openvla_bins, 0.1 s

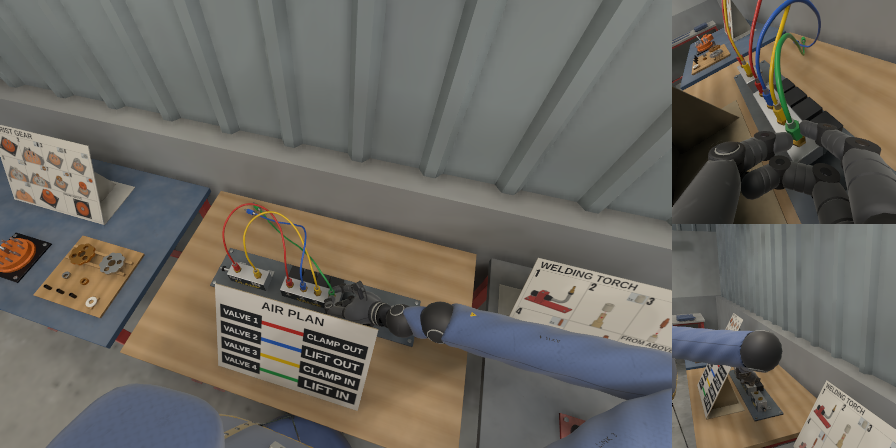R -12 224 1012, -65 -2 76, 72 -35 60, 0, tips 0 0 169, 15 28 178, -15 -24 120. Base. Camera 1063, -1 -55 -84

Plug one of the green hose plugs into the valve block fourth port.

128 128 128 128 128 128 1 128 128 128 128 128 128 128 128 128 128 128 128
